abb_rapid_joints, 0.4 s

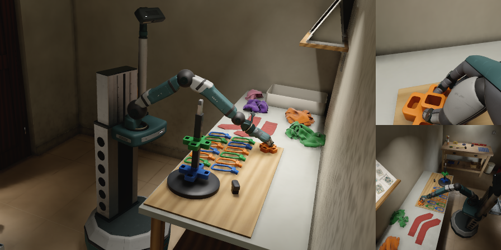R joints -24 45 83 -2 57, 734 344 896, 21 65 -73, 95 -31 0, 12, tips 15 28 124, 16 67 125, 6 44 65. Torso joints 528. Base. Camera 1333 -1405 1727, -51 77 -39, 82 57 7
MoveAbsJ [-24.3,44.8,82.7,-1.8,57.0], vmax, fine, tool0;
g_MoveTo 12.4;
Set_thumb [14.8,27.8,124.2];
Set_index [15.8,66.6,125.3];
Set_middle [6.1,43.9,65.3];
Set_torso [527.8];
Set_base [0.0,0.0,0.0];

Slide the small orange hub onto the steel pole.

MoveAbsJ [-24.2,44.6,84.6,-5.2,59.7], vmax, fine, tool0;
g_MoveTo 0.0;
Set_thumb [16.1,39.5,121.3];
Set_index [16.7,54.4,122.1];
Set_middle [6.1,44.4,63.3];
